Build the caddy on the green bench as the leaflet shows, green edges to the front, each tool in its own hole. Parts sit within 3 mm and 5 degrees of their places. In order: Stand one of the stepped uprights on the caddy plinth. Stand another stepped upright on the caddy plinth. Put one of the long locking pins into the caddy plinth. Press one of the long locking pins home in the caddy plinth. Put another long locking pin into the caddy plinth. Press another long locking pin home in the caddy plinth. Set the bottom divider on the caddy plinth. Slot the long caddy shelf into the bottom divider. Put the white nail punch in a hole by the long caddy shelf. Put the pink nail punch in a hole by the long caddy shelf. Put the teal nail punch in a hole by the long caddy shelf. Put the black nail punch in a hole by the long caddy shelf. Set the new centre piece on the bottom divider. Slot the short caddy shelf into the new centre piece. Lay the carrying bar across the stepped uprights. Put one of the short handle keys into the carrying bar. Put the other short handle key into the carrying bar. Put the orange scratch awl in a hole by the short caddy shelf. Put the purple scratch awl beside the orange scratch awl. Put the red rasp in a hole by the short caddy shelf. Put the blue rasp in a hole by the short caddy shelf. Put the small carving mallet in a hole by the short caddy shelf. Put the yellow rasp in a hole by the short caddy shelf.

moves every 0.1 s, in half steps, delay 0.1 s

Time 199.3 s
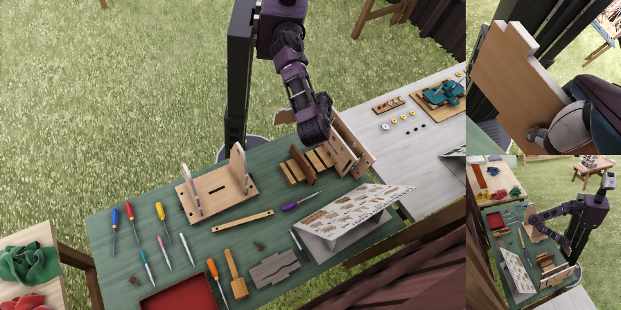C561 R567771453497600499448499586006t514528604i517547606m505545605r490541602l477541592e556698380

B494493456
B492492449
Rt499534482m499490495r501496498 B491492444
B491491439
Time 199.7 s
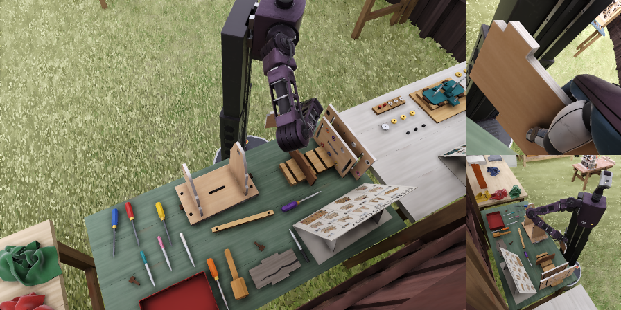C561 R557771446497600500461499592006t514528604i517547606m505545605r490541602l477541592e535698375

B491491435
B490490430
B489489426
B488489424
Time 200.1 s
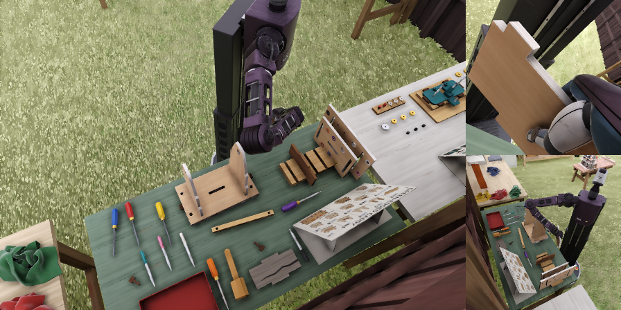C561 R539771438497600500483499599006t514528604i517547606m504545605r490542602l477541592e504699374

B488489422
B488488419
B488488416
B487488416
